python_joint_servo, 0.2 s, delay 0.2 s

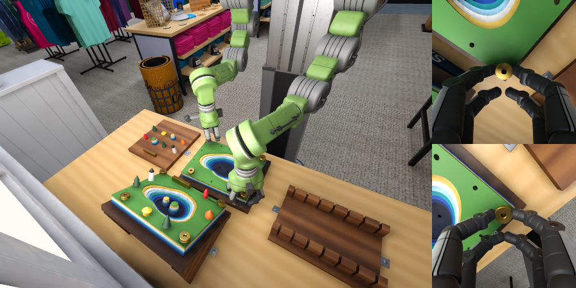R joints -9 -35 79 63 129 135 -87, 424 -141 68, 0 0 -100, -70 -71 0, 19, tips 19 -17 146, 18 17 146, -18 5 142, -18 -6 142. L joints -10 23 32 50 132 131 92, 600 102 67, 0 0 -100, -63 78 0, 20, tips 18 18 147, 18 -18 147, -18 -11 144, -18 10 144. Torso joints 757. Base. Camera 873 235 622, -55 -44 -71, -54 83 -10
right.servo_j([-0.165, -0.618, 1.375, 1.099, 2.259, 2.360, -1.513])
right.gripper.move(0.019)
right.move_thumb(0.019, -0.017, 0.146)
right.move_index(0.018, 0.017, 0.146)
right.move_middle(-0.018, 0.005, 0.142)
right.move_ring(-0.018, -0.006, 0.142)
left.servo_j([-0.182, 0.395, 0.551, 0.875, 2.304, 2.295, 1.598])
left.gripper.move(0.020)
left.move_thumb(0.018, 0.018, 0.147)
left.move_index(0.018, -0.018, 0.147)
left.move_middle(-0.018, -0.011, 0.144)
left.move_ring(-0.018, 0.010, 0.144)
torso.move(0.757)
base.move(0.000, 0.000, 0.000)

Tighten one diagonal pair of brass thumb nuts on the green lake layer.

right.servo_j([-0.172, -0.481, 1.203, 1.189, 2.187, 2.459, -0.740])
right.gripper.move(0.005)
right.move_thumb(0.019, -0.012, 0.144)
right.move_index(0.018, 0.008, 0.143)
right.move_middle(-0.018, 0.009, 0.144)
right.move_ring(-0.018, -0.009, 0.143)
left.servo_j([-0.207, 0.399, 0.621, 0.762, 2.348, 2.231, 0.810])
left.gripper.move(0.006)
left.move_thumb(0.018, 0.014, 0.146)
left.move_index(0.018, -0.014, 0.146)
left.move_middle(-0.018, -0.015, 0.146)
left.move_ring(-0.018, 0.014, 0.146)
